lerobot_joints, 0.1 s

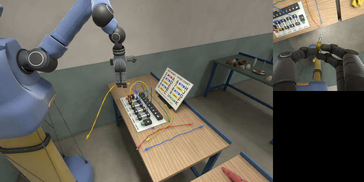R joints -34 140 -139 123 70 34 -95, -137 -739 1442, -1 -1 -100, -100 4 1, 2, tips 0 -16 159, 15 14 160, -15 3 160. Torso joints 923. Base. Camera -796 -773 1847, 82 -6 -57, -8 -100 -2
{"j1.pos": -34.4, "j2.pos": 139.9, "j3.pos": -138.7, "j4.pos": 123.1, "j5.pos": 69.6, "j6.pos": 33.9, "j7.pos": -95.5, "grip.pos": 1, "thumb_x.pos": 0.0, "thumb_y.pos": -16.2, "thumb_z.pos": 158.8, "index_x.pos": 15.2, "index_y.pos": 13.7, "index_z.pos": 159.8, "middle_x.pos": -15.2, "middle_y.pos": 3.2, "middle_z.pos": 160.4, "t1.pos": 922.7, "forward.pos": 0.0, "left.pos": 0.0, "turn_left.pos": 0.0}

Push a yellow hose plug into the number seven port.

{"j1.pos": -34.3, "j2.pos": 139.9, "j3.pos": -138.7, "j4.pos": 123.0, "j5.pos": 69.6, "j6.pos": 34.0, "j7.pos": -95.3, "grip.pos": 0, "thumb_x.pos": 0.0, "thumb_y.pos": -7.1, "thumb_z.pos": 153.3, "index_x.pos": 15.2, "index_y.pos": 6.3, "index_z.pos": 156.1, "middle_x.pos": -15.2, "middle_y.pos": -4.4, "middle_z.pos": 155.3, "t1.pos": 922.7, "forward.pos": -0.1, "left.pos": -0.1, "turn_left.pos": 0.0}
